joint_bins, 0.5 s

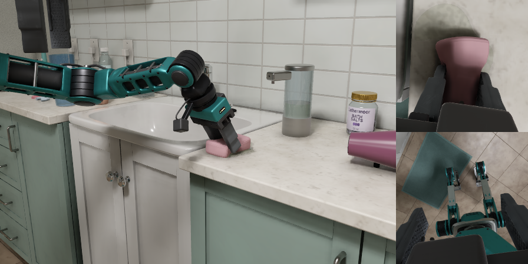R joints 131 14 -91 91 -50 98 -101, 346 0 1126, 0 0 -100, 0 -100 0, 94. L joints 69 37 -60 79 41 -90 70, 626 300 882, 43 29 -86, 60 -80 4, 40. Torso joints 120. Camera 536 -560 1145, 3 96 -26, 100 -3 -1

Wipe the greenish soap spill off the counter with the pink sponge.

128 128 128 129 128 128 129 255 143 105 128 100 125 124 121 103 128
